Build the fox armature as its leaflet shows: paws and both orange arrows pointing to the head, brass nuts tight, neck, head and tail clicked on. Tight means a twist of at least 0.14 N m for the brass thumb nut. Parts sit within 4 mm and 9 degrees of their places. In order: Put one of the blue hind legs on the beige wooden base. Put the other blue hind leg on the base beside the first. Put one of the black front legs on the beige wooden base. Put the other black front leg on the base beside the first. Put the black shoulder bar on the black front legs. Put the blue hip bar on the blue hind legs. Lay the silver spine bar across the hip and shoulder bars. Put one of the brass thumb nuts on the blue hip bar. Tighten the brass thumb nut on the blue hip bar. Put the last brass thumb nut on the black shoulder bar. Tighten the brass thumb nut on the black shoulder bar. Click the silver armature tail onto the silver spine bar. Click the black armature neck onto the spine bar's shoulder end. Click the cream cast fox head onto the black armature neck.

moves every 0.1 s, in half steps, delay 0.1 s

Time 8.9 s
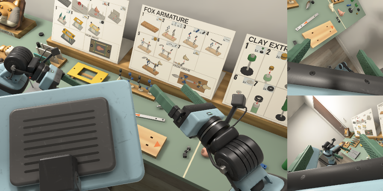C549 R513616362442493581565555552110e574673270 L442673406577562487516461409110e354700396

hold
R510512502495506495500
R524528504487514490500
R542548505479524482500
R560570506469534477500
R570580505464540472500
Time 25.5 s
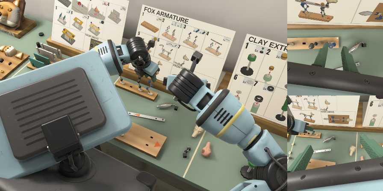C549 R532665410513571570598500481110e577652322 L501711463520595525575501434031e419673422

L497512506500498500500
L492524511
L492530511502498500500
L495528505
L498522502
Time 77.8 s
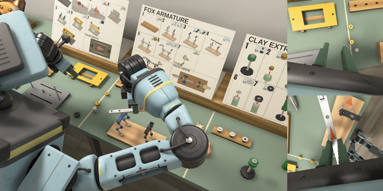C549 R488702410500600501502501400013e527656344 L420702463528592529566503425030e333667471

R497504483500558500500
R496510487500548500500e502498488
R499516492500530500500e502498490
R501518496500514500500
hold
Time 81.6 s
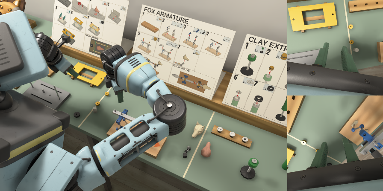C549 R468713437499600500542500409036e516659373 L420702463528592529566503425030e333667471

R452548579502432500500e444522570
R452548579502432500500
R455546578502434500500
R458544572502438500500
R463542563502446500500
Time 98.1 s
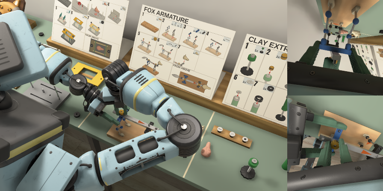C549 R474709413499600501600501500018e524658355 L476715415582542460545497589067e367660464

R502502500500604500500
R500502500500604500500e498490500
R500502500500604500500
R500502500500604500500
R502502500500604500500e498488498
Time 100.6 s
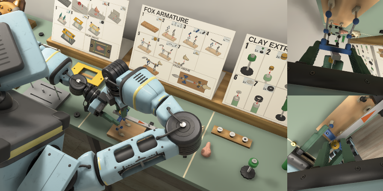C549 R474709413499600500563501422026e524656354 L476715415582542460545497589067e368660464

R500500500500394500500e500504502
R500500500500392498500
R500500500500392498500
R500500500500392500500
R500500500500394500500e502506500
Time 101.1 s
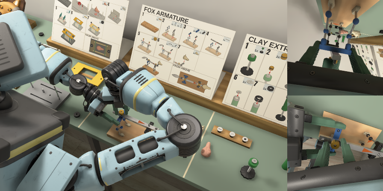C549 R474709413500600500599500514026e524659355 L476715415582542460545497589067e368660464

R500500500500394500500
R500500500500392500500e500502502
R500500500500392500500
R500500500500394500500
R500500500500394500500
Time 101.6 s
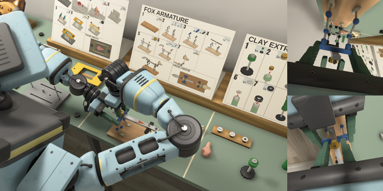C549 R474709413499600501539500592026e525660355 L476715415582542460545497589067e368660464

R500500500500392500500e500502500
R500500500500392500500
R500500500500394500500
R500502500500394500500
R500500500500392500500e500504502
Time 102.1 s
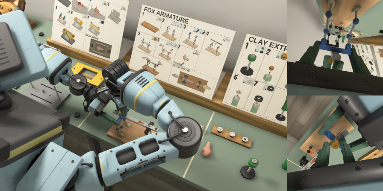C549 R474709413499600500442499581026e525663355 L476715415582542460545497589067e368660464

R500500500500392498500
R500500500500394498500
R500500502500394500500e500504502
R500500500500392500500
R500500500500400500500
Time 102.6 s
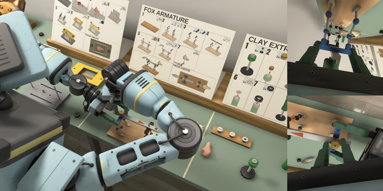C549 R474709413499600501400499492026e525664356 L476715415582542460545497589067e368660464

R500500500500440500500
R500500500500480500500
hold
R500500500500500500500
R500500500
R500500500500500500486
hold
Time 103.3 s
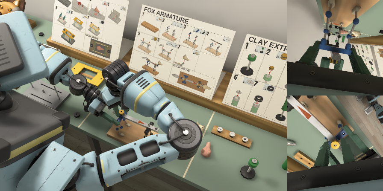C549 R474709413499600501415500447026e525666356 L476715415582542460545497589067e368660464

hold
hold
R500500500500508500500
R500502500500546500493e500492498
R500502500500586500504
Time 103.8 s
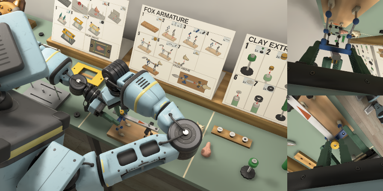C549 R474709413499600501414499449019e525666356 L476715415582542460545497589067e368660464

R500502500500604500500
R500502500500606500500e500492498
R500502500500606500500
R500502500500608502500
R500502500500608502500e500496498
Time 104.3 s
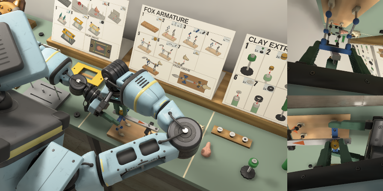C549 R474709413500600501408499538019e525663355 L476715415582542460545497589067e368660464

R500502500500608500500
R500502500500608500500
R500502500500606500500e500492498
R500502500500606500500
R500502500500608500500
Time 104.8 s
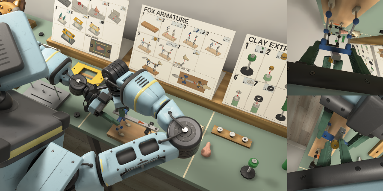C549 R474709413500600500485500599019e525662355 L476715415582542460545497589067e368660465

R500502500500608500500e500490498
R500502500500608500500
R500502500502606500500
R500502502502606500500e502494498
R500502500500608500500
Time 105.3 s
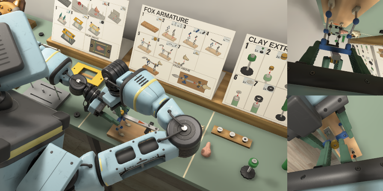C549 R474709413499600500577500564019e525660355 L476715415582542460545497589067e368660465

R500502500500608500500e498492500
R500502500500606500500
R500502500500606500500e498490500
R500502502500608500500
R500502502500608500500
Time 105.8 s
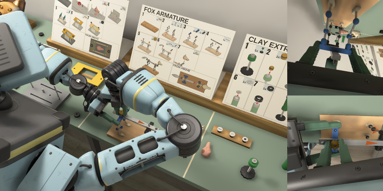C549 R474709413500600500594501467019e524658355 L476715415582542460545497589067e368660464

R500502500500608500500e501490496
R502502500500606500500
R500502500500606500500
R500502500500608500500e498490500
R500502500500608500500
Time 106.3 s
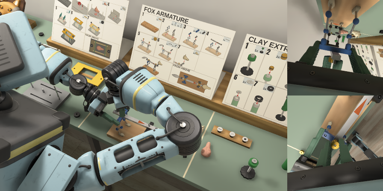C549 R474709413499600500520500402019e524656354 L476715415582542460545497589067e368660464

R502502500500600500500
R500502500500562500500
hold
hold
hold
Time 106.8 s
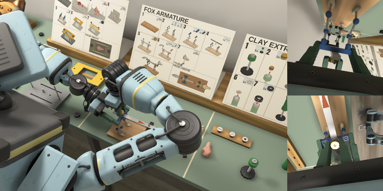C549 R474709413499600500453500412019e524654354 L476715415582542460545497589067e368660464

R500502500500500500510
R500502500500500500508
hold
hold
R500498500502474500500e501498496
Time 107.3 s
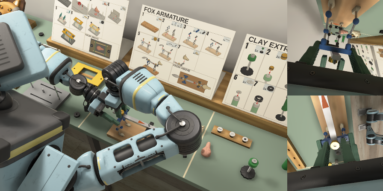C549 R474710413499600500453500412027e524654354 L476715415582542460545497589067e368660464

R500498500502430500500
R500498500500402500500
R502500500500394500500e500506502
R500500502500394500500
R500500500500394498500
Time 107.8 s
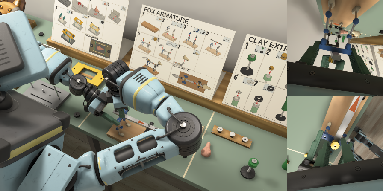C549 R474709413499600501527501404027e524655354 L476715415582542460545497589067e368660464

R500500500500392498500e499506504
R500500500500392500500
R500500500500394500500
R500502500500394500500e502508498
R500500500500392500500
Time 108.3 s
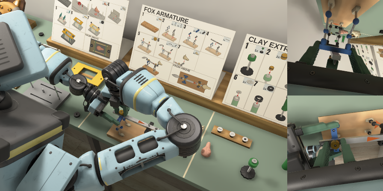C549 R474710413499600500596501473027e524658355 L476715415582542460545497589067e368660464

R500498500500392500500
R500500500500394500500e498504498
R500502500500394500500
R500500500500392500500
R500500500500392500500
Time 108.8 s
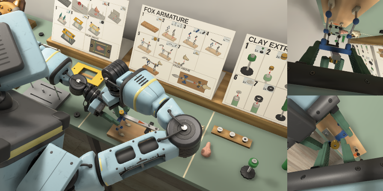C549 R474710413499600500573500568027e525660355 L476715415582542460545497589067e368660464

R500500500500394500500e500506502
R500500500500394500500
R500500500500392500500e500502500
R500500500500392500500
R500500500500394500500
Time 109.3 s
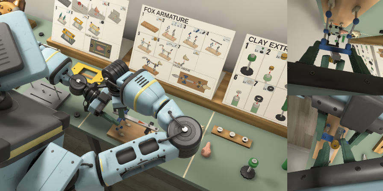C549 R474709413499600500479499598027e525662355 L476715415582542460545497589067e368660464

R500500500500394500500
R500500500500392500500e500500500
R500500500500392500500
R500500500500394500500
R500500500500394500500
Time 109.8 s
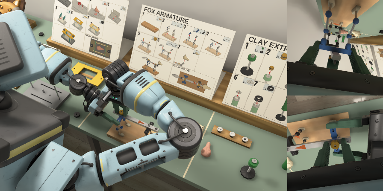C549 R474709413499600500405499532027e525663355 L476715415582542460545497589067e368660464

R500500500500392500500e500504502
R500500500500392498500
R500500500500418498500
R500500500500462500500
hold
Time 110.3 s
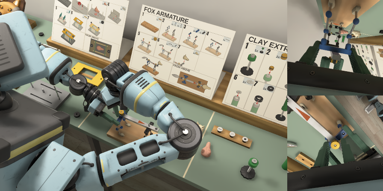C549 R474709413500600500415500448027e525665356 L476715415582542460545497589067e367660464

hold
R500500500500500500486
hold
hold
hold
R500500500500508500493
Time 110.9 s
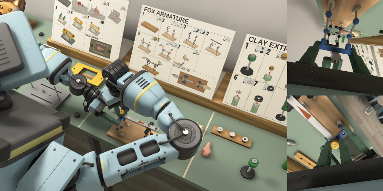C549 R474709413499600500415500447019e525666356 L476715415582542460545497589067e368660464

R500502500500546500504
R500502500500586500500e500492498
R500502500500604500500
R500502500500608500500
R500502500500606500500e500490498
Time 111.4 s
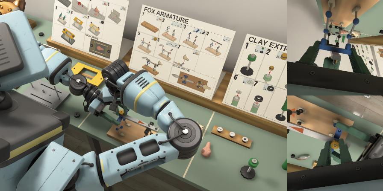C549 R474709413499600500400499499019e525664356 L476715415582542460545497589067e368660464

R500502500500606500500
R500502500500608500500
R500502500500608500500
R500502500500606500500e500492498
R500502500502606500500
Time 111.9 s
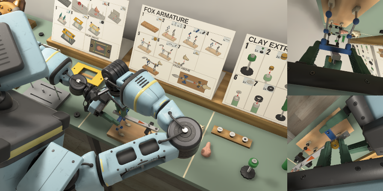C549 R474709413500600500447500585019e525663356 L476715415582542460545497589067e367660465

R500502500502608500500
R500502500500608502500e501490496
R500502500500608502500
R500502500500606500500
R500502500500606500500
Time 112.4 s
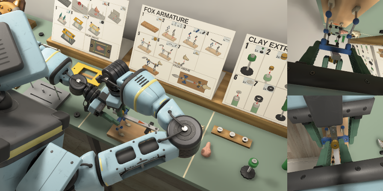C549 R474710413499600500546500589019e525660355 L476715415581542460545497589067e368660464

R500502500500608500500e500492500
R500502500500608500500
R500502500500606500500
R500502500500606500500e498488498
R500502500500608500500
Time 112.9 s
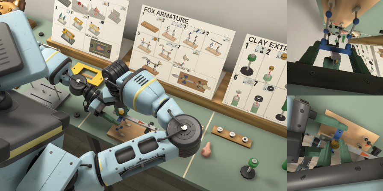C549 R474710413499600500600501507019e525659355 L476715415582542460545497589067e368660464

R500502500500608500500
R500502500500608500500
R500502500500606500500e498488500
R500502500500606500500
R500502502500608500500
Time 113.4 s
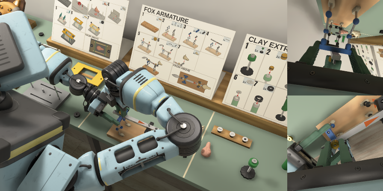C549 R474710413499600500558501418019e524656354 L476715415581542460545497589067e368660464

R500502500500608500500
R500502500500606500500e498492500
R500502500500600500500
R500502500500562500500
hold
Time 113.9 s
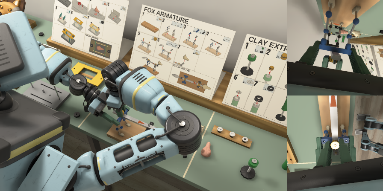C549 R474710413500600500462500408019e524654354 L476715415582542460545497589067e368660465

hold
R500502500500500500500
hold
R500502500500500500510
R500502500500498500508
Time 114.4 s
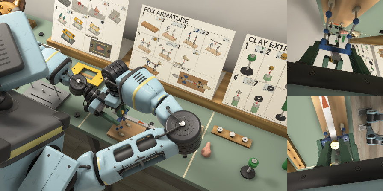C549 R474710413500600500453500412019e524654354 L476715415582542460545497589067e368660464

hold
hold
R500500500502492500500
R500498500500454500500e500500500
R500498500500414500500
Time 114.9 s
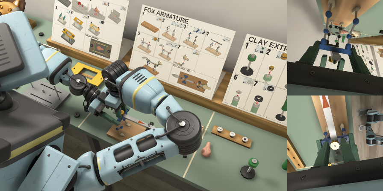C549 R474710413500600501456500410027e524655354 L476715415582542460545497589067e368660464

R500500502500396500500
R500500500500394500500e500506502
R500498500500394500500
R500500500500392500500
R502500500500392500500e502506498
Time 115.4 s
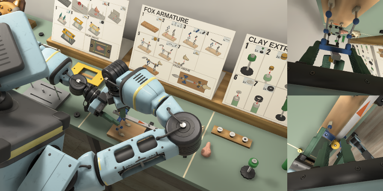C549 R473710413499600500546501411027e524656354 L476715415582542460545497589067e368660464

R502500500500394500500
R500500500500394500500
R498502500500392500500e502508500
R500500500502392500500
R500500500502394500500
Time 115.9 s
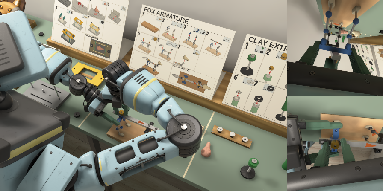C549 R474710413499600500600501493027e524659355 L476715415582542460545497589067e368660464

R500500500500394500500e502504500
R500500500500392498500
R500500500500392498500
R500500500500392500500
R500500500500394500500e500502500
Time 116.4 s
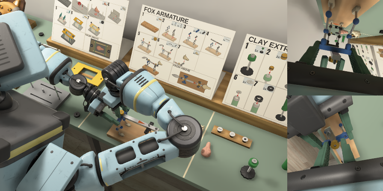C549 R474710413500600501557500582027e525661355 L476715415582542460545497589067e368660464

R500500500500394500500
R500500500500392500500
R500500500500392500500
R500500500500394500500e500506502
R500500500500394500500
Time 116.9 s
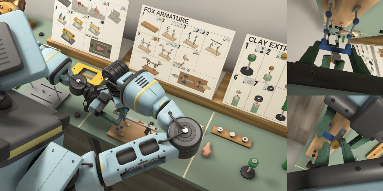C549 R474710413499600501459499591027e525663355 L476715415582542460545497589067e368660464

R500500500500394500500e500500500
R500500500500392498500
R500500500500392498500
R500500500500392500500
R500500500500394500500e500502500
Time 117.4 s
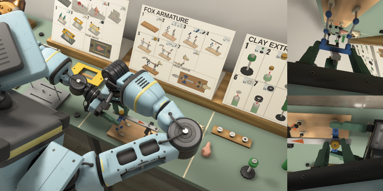C549 R474710413500600501401499512027e525664356 L476715415582542460545497589067e368660464

R500500500500402500500
R500500500500438500500
hold
hold
hold
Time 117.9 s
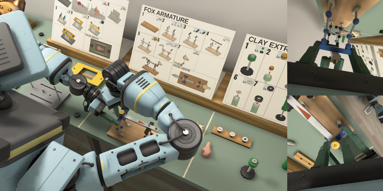C549 R474710413499600501415499447027e525665356 L476715415582542460545497589067e368660464

R500500500500500500486
hold
hold
hold
hold
R500500500500500500493
R500500500500500500504
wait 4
R500500500500546500500
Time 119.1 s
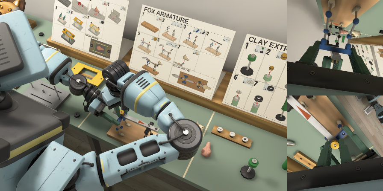C549 R474710413499600501415499447019e525665356 L476715415582542460545497589067e368660464

R500502500500592500500
R500502500500606500500e500490498
R500502500500606500500
R500502500500606500500
R500502500500608500500
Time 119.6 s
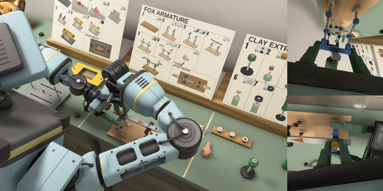C549 R474710413499600501404499529019e525664355 L476715415582542460545497589067e368660465

R500502500500608502500e501490496
R500502500500606502500
R500502500500606500500
R500502500500608500500
R500502500500608500500e500490498
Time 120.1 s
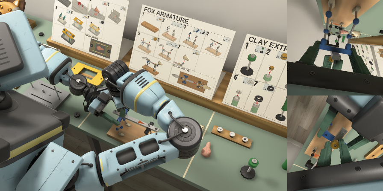C549 R474710413499600501475499597019e525663355 L476715415582542460545497589067e368660464

R500502500500608500500
R500502500500608500500
R500502500500606500500
R500502500500606500500e500490498
R500502500500608500500
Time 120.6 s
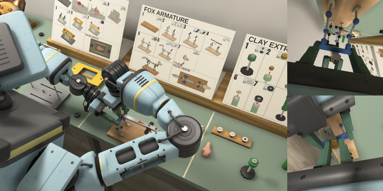C549 R474710413500600500570500571019e525661355 L476715415582542460545497589067e368660464

R500502500500608500500
R500502502500606500500
R500502502500606500500e502492498
R500502500502608500500
R500502500502608500500e499490496
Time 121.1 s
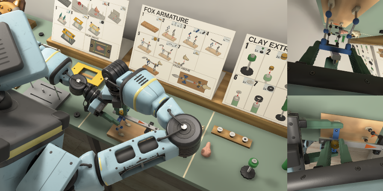C549 R474710413499600500597501477019e524659355 L476715415582542460545497589067e367660464

R500502500500608500500
R500502500500608500500
R502502500500606502500e498490498
R500502500500606502500
R500502500500608500500
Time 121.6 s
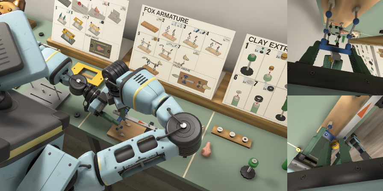C549 R474710413499600501530501405019e524656354 L476715415581542460545497589067e368660464

R500502500500608500500e498492500
R500502500500600500500
R500502500500560500500
R502502500500520500500
hold
